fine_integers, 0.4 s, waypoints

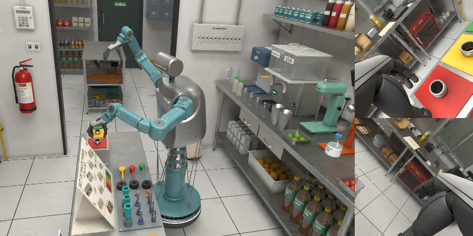R 403 -409 487, 0 0 -100, 100 0 0, 96, tips 15 -12 123, 21 106 124, 4 106 125. L 588 179 183, -1 -5 -100, -93 37 -1, 55, tips 15 -12 124, 24 -83 125, 6 -80 125. Base. Camera 731 1739 1039, -34 -84 -42, -94 34 8
40282,-40872,48686,-22209,-22196,34,9600,1504,-1201,12308,2121,10563,12425,404,10633,12533,58752,17894,18255,17435,-25625,582,5460,1516,-1194,12432,2372,-8265,12532,570,-8041,12503,0,0,0

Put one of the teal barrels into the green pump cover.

40291,-40841,48674,-22211,-22196,44,9600,1500,-1198,12308,2123,10560,12426,403,10630,12534,55967,33897,18828,17834,-25505,317,5895,1519,-994,12432,2396,-8379,12502,655,-8264,12497,-7,6,-1
